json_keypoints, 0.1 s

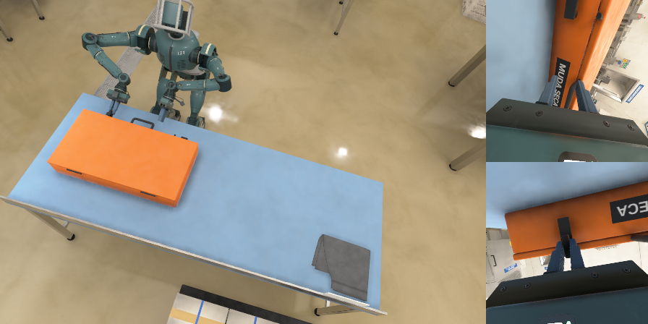R 582 -202 101, 92 -2 -38, 1 100 -3, 12. L 548 85 114, 86 -7 -51, 51 -3 86, 36. Base. Camera 1520 620 1599, -50 0 -87, -24 96 14
{"right": {"points": [471.2, -199.2, 146.3, 582.0, -218.0, 101.2, 582.3, -185.8, 100.2]}, "left": {"points": [444.8, 93.6, 175.2, 561.9, 84.4, 137.9, 533.4, 86.1, 89.9]}, "base": [0.0, 0.0, 0.000]}

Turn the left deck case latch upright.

{"right": {"points": [472.0, -195.1, 146.9, 583.1, -211.0, 102.1, 583.1, -182.4, 101.0]}, "left": {"points": [439.6, 139.8, 162.1, 557.7, 127.6, 129.0, 531.0, 129.9, 80.1]}, "base": [0.1, 0.0, 0.000]}
